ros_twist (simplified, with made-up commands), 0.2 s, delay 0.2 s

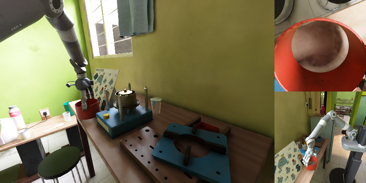R 543 371 107, 0 0 -100, 55 84 0, 152, tips 0 -92 176, 30 79 178, 0 86 178, -30 78 178. Base. Camera 233 -449 400, 67 69 -28, 70 -71 -7

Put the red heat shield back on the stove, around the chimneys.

twist: {linear: {x: 0.021, y: -0.032, z: 0.215}, angular: {x: 0.01, y: -0.01, z: 0.12}}
gripper: {position: 0.139}
thumb: {thumb_x: 0.000, thumb_y: 0.000, thumb_z: 0.000}
index: {index_x: 0.000, index_y: 0.000, index_z: 0.000}
middle: {middle_x: 0.000, middle_y: 0.000, middle_z: 0.000}
ring: {ring_x: 0.000, ring_y: 0.000, ring_z: 0.000}
cmd_vel: {linear: {x: 0.000, y: 0.000}, angular: {z: 0.00}}
